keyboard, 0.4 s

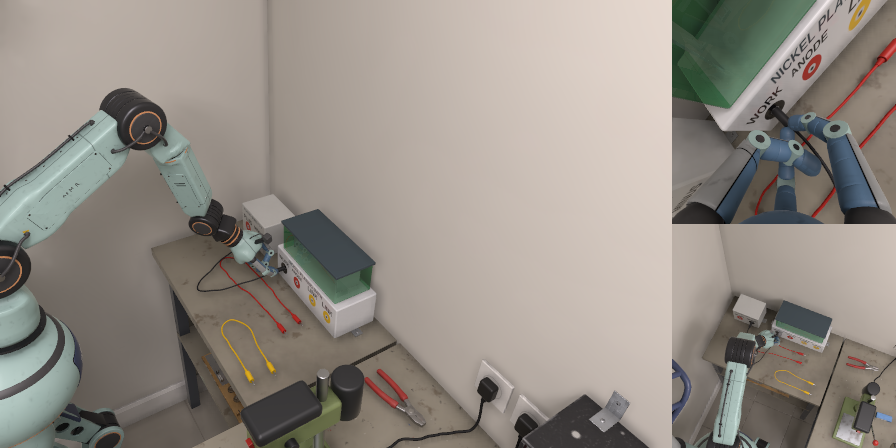R -114 991 1156, 67 73 13, -53 59 -61, 19, tips 0 29 102, 9 9 144, -8 9 144. Camera 1047, 3 58 81, 100 -6 0

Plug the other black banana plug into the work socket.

> a10 f5 s9 x19 index 1 3 1 middle -1 2 1
